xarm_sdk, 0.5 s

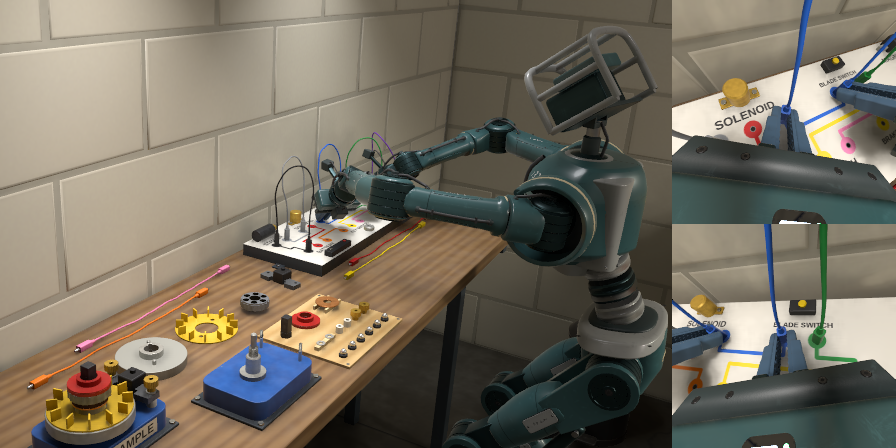R 650 -64 869, 75 21 -63, 26 -97 -1, 11. L 653 49 871, 62 -42 -67, -58 -82 -2, 11. Base. Camera -251 1676 1523, 44 -83 -34, -87 -49 6
right.set_servo_cartesian([649.8, -64.4, 869.2, -179.1, -51.0, 14.2])
right.set_gripper_position(82)
left.set_servo_cartesian([653.2, 48.9, 871.1, -178.3, -48.2, -36.5])
left.set_gripper_position(83)
base.move(0.0, 0.0, 0.0)

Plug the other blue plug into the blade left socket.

right.set_servo_cartesian([649.2, -65.5, 870.3, -179.1, -50.5, 14.4])
right.set_gripper_position(1)
left.set_servo_cartesian([653.4, 49.1, 872.1, -179.1, -48.0, -36.2])
left.set_gripper_position(0)
